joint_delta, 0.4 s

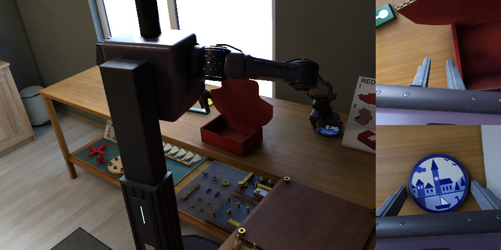R joints 65 56 -100 58 -29 -3 105, 625 -497 800, 45 -8 -89, -18 -98 0, 110. L joints 73 25 -91 106 -82 -34 140, 459 39 918, 29 -2 -96, -47 -87 -13, 26. Torso joints 799. Base. Camera -894 -740 1723, 73 48 -49, 49 -86 -12

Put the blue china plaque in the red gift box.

R500498501497498503499484 L500499500499500500499500 B500500500
